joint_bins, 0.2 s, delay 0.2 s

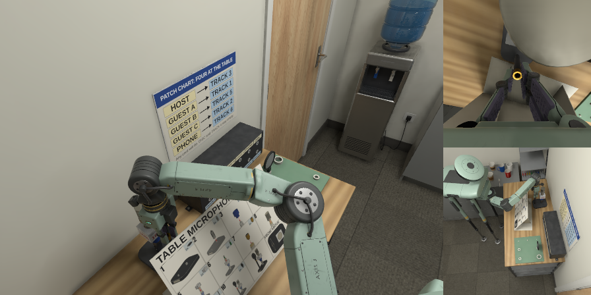R joints 44 119 -75 90 -60 103 24, 704 67 174, 0 0 -100, 49 -87 0, 14. Torso joints 602. Base. Camera 266 166 828, 62 -45 -64, -62 -78 -6

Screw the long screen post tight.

126 125 129 128 125 131 188 14 129 128 128 128
